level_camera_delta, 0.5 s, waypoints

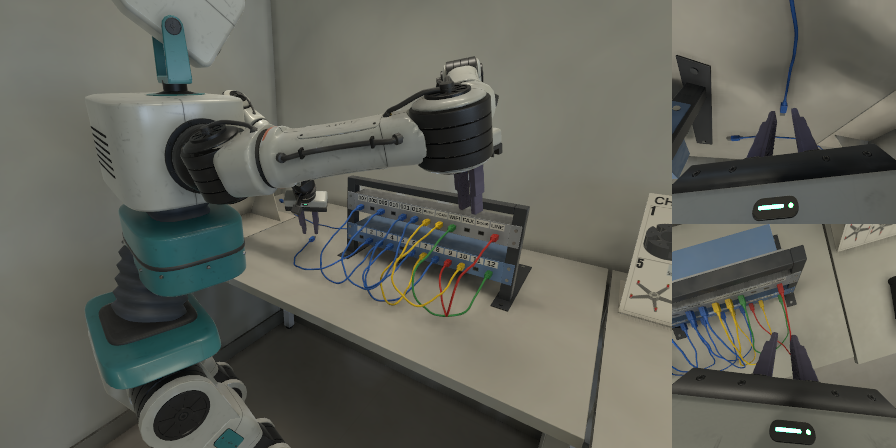R 282 250 748, 23 97 12, 48 0 -88, 23. L -86 476 1166, 4 87 50, -100 0 8, 28. Base. Camera 530, 0 36 93, 100 0 0

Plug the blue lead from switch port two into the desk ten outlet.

R500500500 L499537514500509500501 B500500500
